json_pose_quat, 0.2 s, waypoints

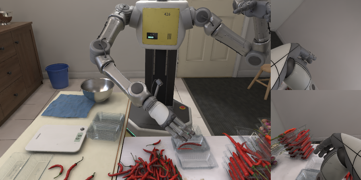R 750 161 106, -13 78 -62, 95 27 14, 75, tips 11 6 134, 25 97 135, 7 97 135, -11 97 131. L 493 384 501, 84 -54 -10, -54 -84 4, 104, tips 9 10 133, 25 -112 135, 6 -113 135, -11 -113 131. Camera 1417 99 582, -88 -17 -44, -19 98 -1
{"right": {"position": [0.750, 0.161, 0.106], "rotation": [0.307, -0.519, -0.734, -0.313], "gripper": 0.075, "thumb": [0.011, 0.006, 0.134], "index": [0.025, 0.097, 0.135], "middle": [0.007, 0.097, 0.135], "ring": [-0.011, 0.097, 0.131]}, "left": {"position": [0.493, 0.384, 0.501], "rotation": [0.201, 0.715, -0.195, 0.640], "gripper": 0.104, "thumb": [0.009, 0.010, 0.133], "index": [0.025, -0.112, 0.135], "middle": [0.006, -0.113, 0.135], "ring": [-0.011, -0.113, 0.131]}}

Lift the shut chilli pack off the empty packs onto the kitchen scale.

{"right": {"position": [0.745, 0.186, 0.081], "rotation": [0.306, -0.519, -0.734, -0.313], "gripper": 0.068, "thumb": [0.011, 0.008, 0.134], "index": [0.025, 0.093, 0.135], "middle": [0.007, 0.094, 0.135], "ring": [-0.011, 0.094, 0.131]}, "left": {"rotation": [0.200, 0.715, -0.195, 0.641]}}
